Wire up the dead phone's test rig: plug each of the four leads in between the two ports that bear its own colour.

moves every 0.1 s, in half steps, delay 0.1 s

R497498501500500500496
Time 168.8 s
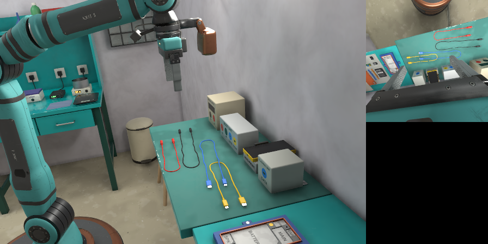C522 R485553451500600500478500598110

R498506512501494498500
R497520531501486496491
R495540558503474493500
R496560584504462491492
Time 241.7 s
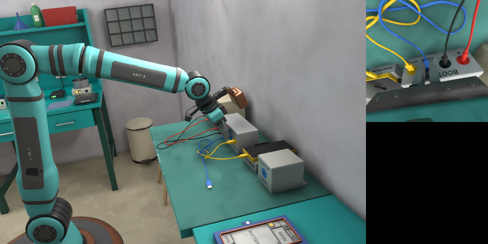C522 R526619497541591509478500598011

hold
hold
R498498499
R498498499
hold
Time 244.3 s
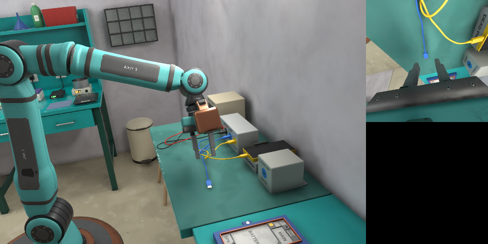C522 R503613449506590457599500513039

R495512492500514500500
hold
R498502499
R498500499500502500500
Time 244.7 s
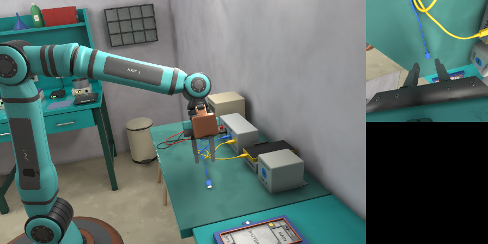C522 R502615448502590456600500504039

hold
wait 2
R501510492499500502495
R503524482499502502489
R504544472
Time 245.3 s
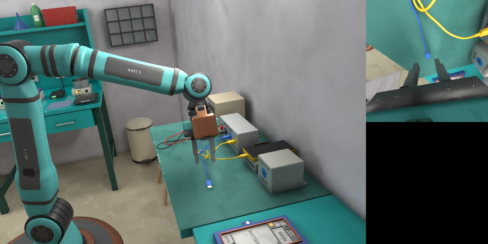C522 R502616447501590456600500503028

R502554467
R500554470
R499548474
R498536482
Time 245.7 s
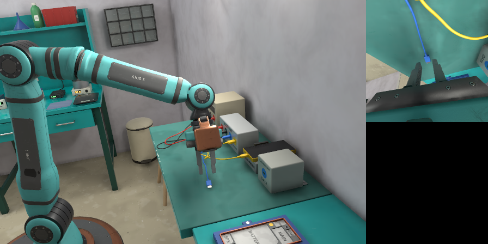C522 R503625442501590456600501502028

R499524487
R498512493
R499504497
hold
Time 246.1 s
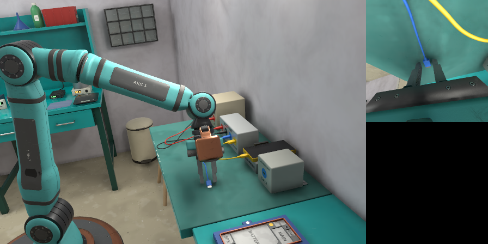C522 R503629440501590456600501502028

R497498501498500499472
hold
hold
hold
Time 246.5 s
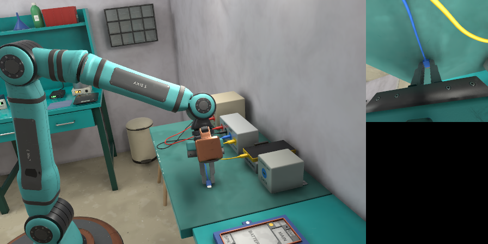C522 R503629440501590456600500502015

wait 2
R500476500500494500500
R500450500500488500500
R503412499500478500500
R507392498501466498500
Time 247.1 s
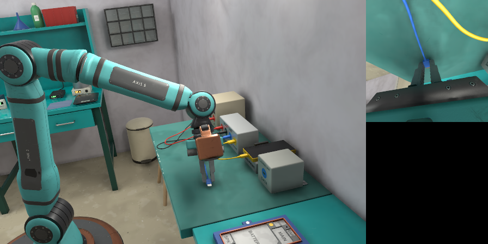C522 R503627440502590456600501505015

R520404493501450498500
R533432487501438498500
R543464482500428500500
R546484479500424500500
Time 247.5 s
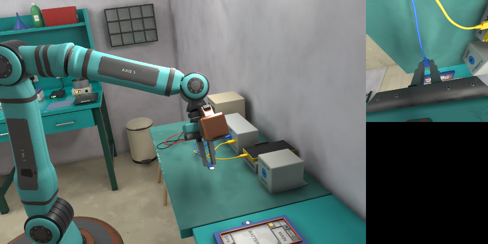C522 R507611438514590459594500533015

R546492479501422498500
R546494481501422498500
R546496481501422498500
R547496483501422498500
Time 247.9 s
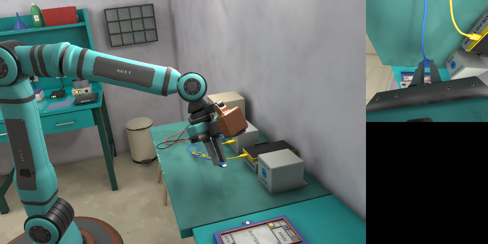C522 R515610435530590469572501570015

R546498481501422498500
R545496483499420497500
R543496482499420497500
R542498484501422498500
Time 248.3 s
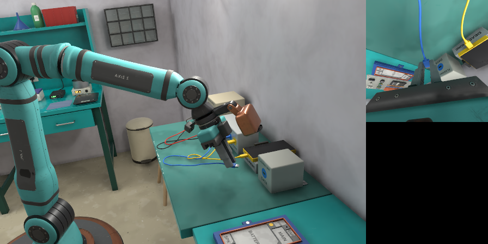C522 R522610432540590484536500593015

R545506487501424498500
R547514490501428498500
R544530495500440500500
R542540503500456500500
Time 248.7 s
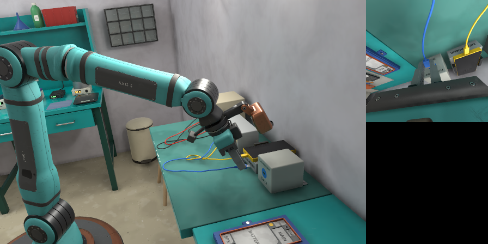C522 R529611430543590500500500600015

R530540505500472500500
R521530506
R511516504501492498500
R503506503
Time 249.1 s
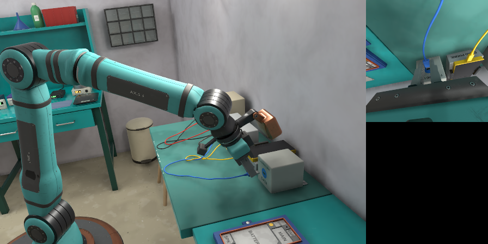C522 R535618431542590509480500598015

hold
R497498501500500500500
hold
hold
hold
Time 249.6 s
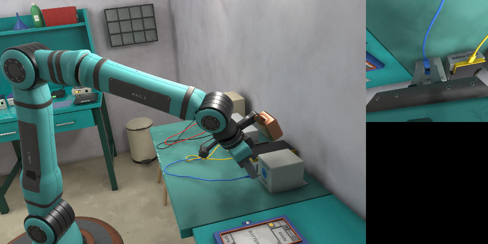C522 R535619431542590510478500598015

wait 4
R506496502
R512496502
R516496502
R516496504
R518496504
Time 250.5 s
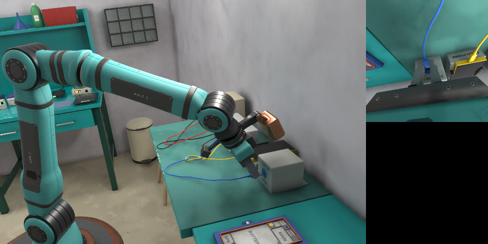C522 R537619431542590510478500598015

R521498506
R523496507
R523496507
hold
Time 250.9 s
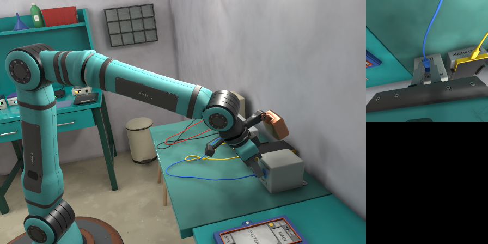C522 R540619431541591510479499598015

hold
hold
R506498502
R501498503
R497498501
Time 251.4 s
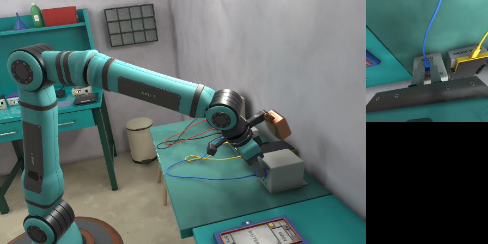C522 R540619431540591509478499598015

hold
R497496501
hold
hold
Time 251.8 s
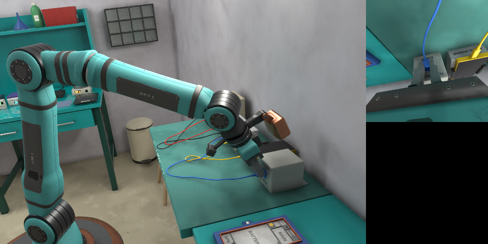C522 R540619431542590509479500598015

R497496501500500500514
hold
hold
hold
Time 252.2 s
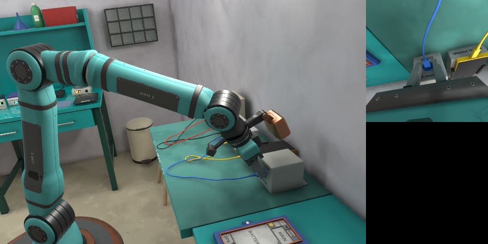C522 R540619431542590510479500598029

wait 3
R485478499
R469458497500500500507
R444430502
R421414511498500499516
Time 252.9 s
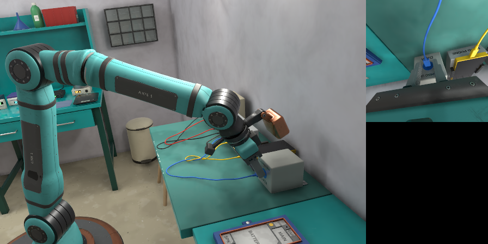C522 R539617431542590510479500598035

R404412528
R395418546499500502516
R390426559
R391432564499500502510
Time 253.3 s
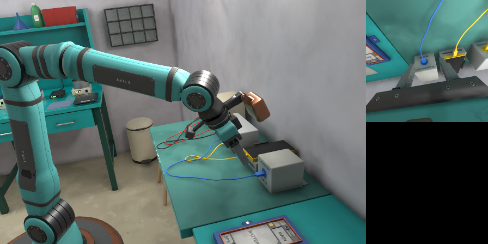C522 R525604434542590509479500598067

R399440558
R415450551
R439464537
R459476523
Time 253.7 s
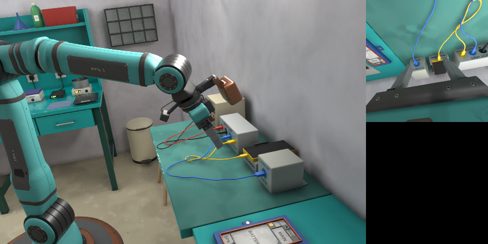C522 R508593444542590508479501598077

R476486512
R489494507502498501503
hold
R497496501500500500500
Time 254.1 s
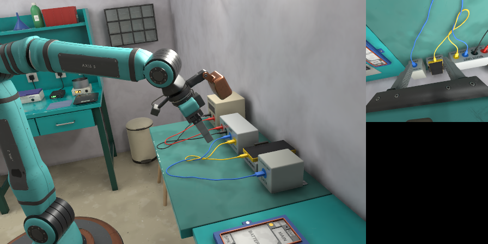C522 R504591446541591509479500598080

hold
hold
hold
R497498501
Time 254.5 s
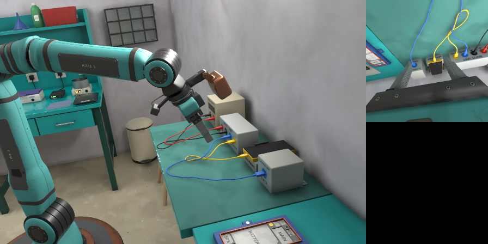C522 R504591446541591509478500598080

hold
hold
hold
hold
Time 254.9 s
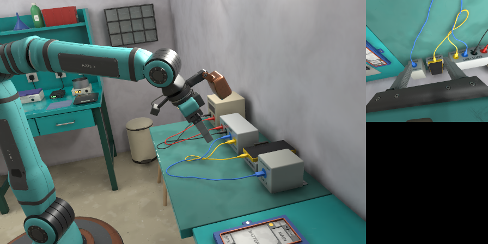C522 R504591447541591509479500598080

hold
hold
hold
hold
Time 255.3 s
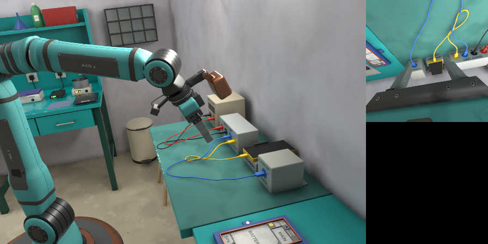C522 R504591447541591509479500598080

done
